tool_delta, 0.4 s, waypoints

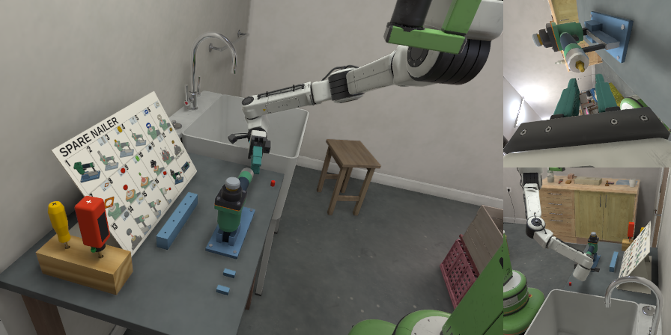R 75 533 880, 0 29 -96, -3 96 29, 30. Base. Camera 657, 6 52 85, 99 -11 0

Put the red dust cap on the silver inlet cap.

R478517485463474476500 B500500500
